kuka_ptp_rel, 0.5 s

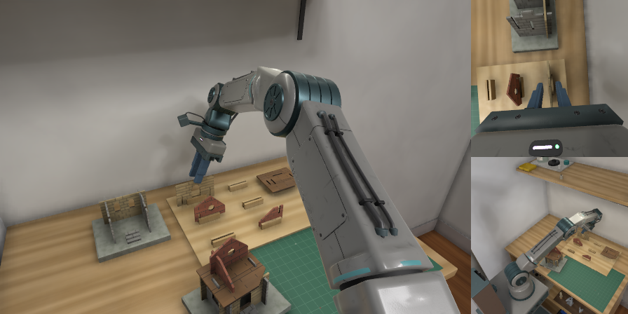R joints 17 62 18 53 8 70 -103, 734 -24 94, -1 40 -92, 100 2 0, 25. Torso joints 530. Base. Camera 23 202 592, 77 -38 -51, -43 -90 1

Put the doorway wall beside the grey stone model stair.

PTP_REL {A1 -0.96, A2 2.15, A3 0.13, A4 1.88, A5 -0.14, A6 -4.26, A7 -0.09}
